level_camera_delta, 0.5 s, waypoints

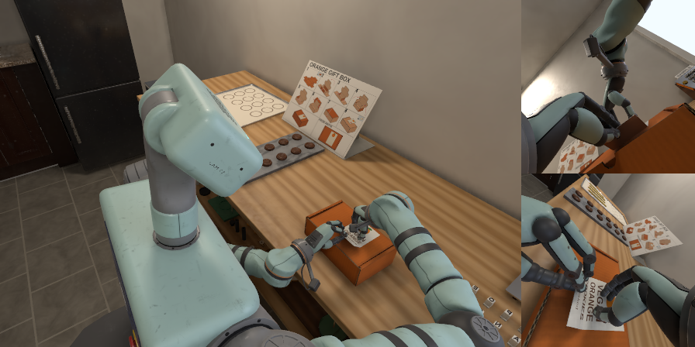R 268 671 613, 0 100 1, -6 -1 100, 18, tips 13 22 104, 18 52 104, 3 55 104. L 218 654 589, 77 46 45, -32 88 -35, 0, tips 12 -29 105, 18 -41 105, 3 -43 105. Base. Camera 757, 0 61 79, 100 0 0

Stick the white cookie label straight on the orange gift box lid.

R500504502501500500509t500497501i500508502m500504501 L500500501499500500522t501510499i500487500m500489500 B500500500
